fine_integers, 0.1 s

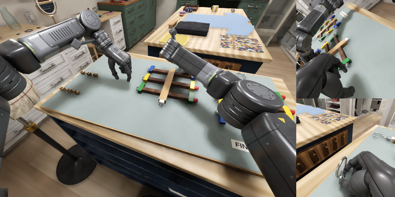R 768 -88 29, 58 11 -81, 18 -98 0, 0, tips 16 36 124, 20 59 126, 7 43 69, -10 40 61, -21 40 55. L 574 191 72, 0 0 -100, 20 98 0, 24, tips 16 -19 125, 16 -74 126, 6 -43 74, -10 -41 66, -21 -39 60. Base. Camera 160 14 390, 69 11 -72, 14 -99 -2
76844,-8810,2901,-29249,-2636,-9472,26,1587,3601,12412,2026,5919,12633,653,4335,6868,-968,4031,6130,-2077,3987,5515,57428,19117,7213,-3161,-31250,3,2441,1552,-1934,12471,1550,-7411,12582,622,-4338,7429,-986,-4055,6596,-2099,-3877,5985,0,0,0

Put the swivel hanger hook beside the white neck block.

76881,-8740,2889,-29255,-2659,-9463,0,1812,5589,11617,1964,3601,11614,652,4333,6621,-971,4032,5875,-2077,3987,5315,57437,19117,7211,-3159,-31246,-4,2423,1550,-2023,12422,1545,-7410,12583,622,-4347,7371,-990,-4059,6553,-2075,-3866,5989,6,-7,1
